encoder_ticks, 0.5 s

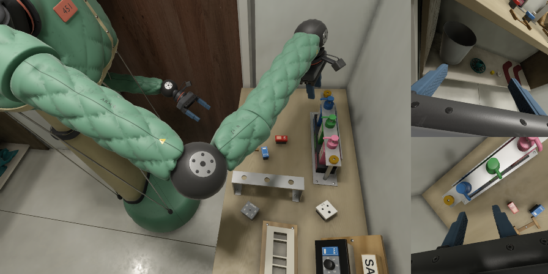R joints 62 26 -75 90 54 -87 90, 847 -32 1034, 21 -3 -98, -48 -88 -8, 46. L joints -39 -4 1 113 63 -30 123, 397 130 756, 79 -43 -44, -31 -89 33, 110. Torso joints 919. Base. Camera 640 -683 1693, -19 57 -80, 98 8 -17
2757,2339,1192,3067,2658,1060,3067,46,1606,2002,2054,3329,2769,1703,3452,110,919,0,0,2048

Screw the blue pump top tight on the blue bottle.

2751,2393,1150,3220,2551,1067,3100,46,1607,2001,2055,3329,2767,1702,3454,110,919,0,0,2048
